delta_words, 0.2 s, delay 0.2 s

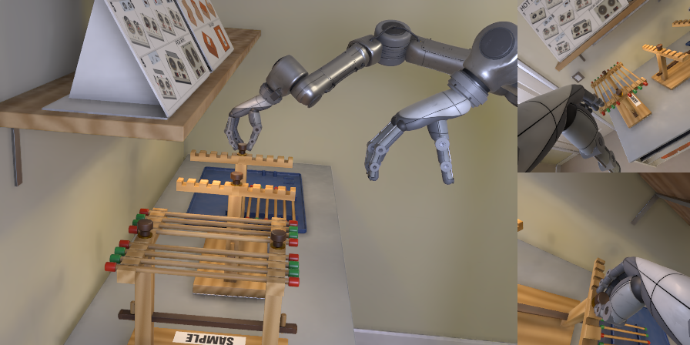R -14 447 1595, 1 100 -1, -95 1 31, 19, tips 16 33 133, 26 68 135, 6 70 135, -11 65 131. L 269 295 950, 0 100 0, 100 0 -6, 104, tips 9 10 133, 25 -112 135, 6 -113 135, -11 -113 131. Base. Camera 755, 2 31 95, 100 -6 0

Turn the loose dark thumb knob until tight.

R left 1 near 1 tipaway 1 cw 41 close 14t500516495i497489497m500493498r500499500 L near 1 tipaway 0 B500500500
